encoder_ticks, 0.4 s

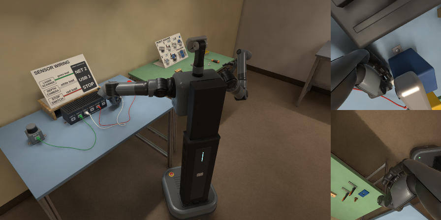R joints 15 39 33 102 71 -113 144, 539 -451 220, 68 69 -27, -27 -11 -96, 26, tips 17 25 124, 25 68 125, 6 68 125, -13 41 66. L joints 26 89 -51 81 141 -45 105, 554 480 44, 69 -70 -21, 17 -12 98, 5, tips 16 -34 123, 24 -56 125, 6 -57 124, -14 -43 56. Torso joints 679. Base. Camera -1068 468 1091, 78 -19 -60, -23 -97 0
2221,2497,2418,3213,2858,762,3684,26,17,25,124,25,68,125,6,68,125,-13,41,66,2340,3061,1466,2969,3655,1540,3239,5,16,-34,123,24,-56,125,6,-57,124,-14,-43,56,679,0,0,2048

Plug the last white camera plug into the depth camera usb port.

2224,2497,2414,3210,2855,764,3685,26,17,25,124,25,68,125,6,68,125,-13,41,67,2357,3039,1468,2934,3639,1525,3244,0,24,-72,103,22,-33,113,6,-42,116,-13,-42,56,679,0,0,2048
